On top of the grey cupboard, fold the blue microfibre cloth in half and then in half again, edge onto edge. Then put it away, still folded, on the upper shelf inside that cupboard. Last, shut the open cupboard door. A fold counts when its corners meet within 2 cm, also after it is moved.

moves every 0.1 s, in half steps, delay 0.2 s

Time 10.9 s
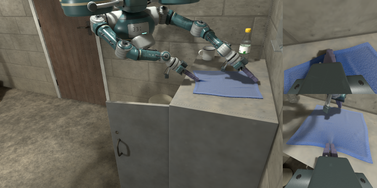C529 R570629516579561496494500400005e470576512 L644627499568564465455500411000e578568565

hold
L498504501
hold
R497506499 L498504501
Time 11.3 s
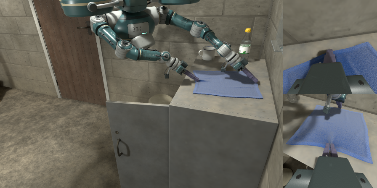C529 R570629516579561496494500400005e470576512 L644627498568564465454500411000e578568564

hold
L500504500
hold
R496508498
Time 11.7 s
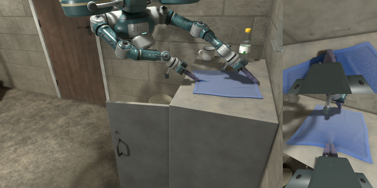C529 R570629516579561496494500400004e470576512 L644628498568564465454500411000e578569564

L498504501
hold
L498504501
R497506499
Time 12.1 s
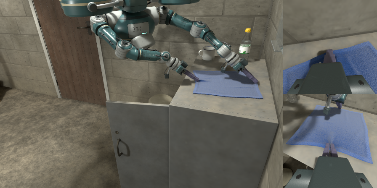C529 R570629516579561496494500400005e470576512 L644628498568564465454500411000e577569564

L498504501
R497508499
L498504501
L498504501
R496506498
L498506501
hold
R497508499 L498504501
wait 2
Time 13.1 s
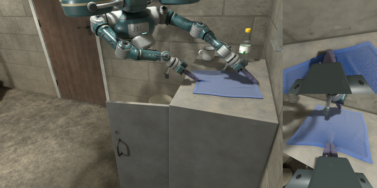C529 R570629516579561496494500400005e470576512 L644629498568564465455500411000e577569564

hold
hold
R496506498
hold
L498506501
R497508499
L498504501
hold
hold
R496506498
hold
hold
R497508499
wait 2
L498498501500500500515
L497490502500500500530
L491486504
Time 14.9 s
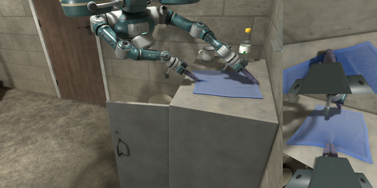C529 R570629516579561496494500400004e470577513 L644629498568564465455500411000e577569564

L486486505
L488494504
hold
L498504501
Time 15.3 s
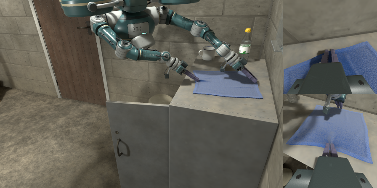C529 R570629516579561496494500400004e470577513 L643627499568564465455500411014e579568566

hold
hold
hold
hold
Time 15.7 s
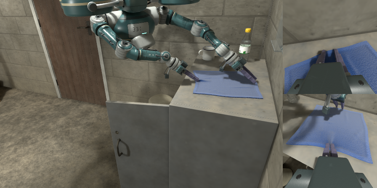C529 R570629516579561496494500400005e470577513 L642627499568564465455500411030e579568567

L498506501
L500508500501500502500
L500510500
L499506498
hold
L498502501
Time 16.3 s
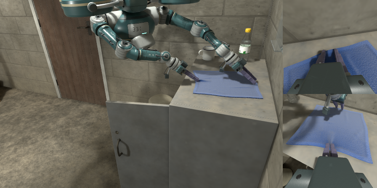C529 R570629516579561496494500400005e470577513 L642628499568565465455500411030e578568566

L498504501
hold
L500504500
L500504500
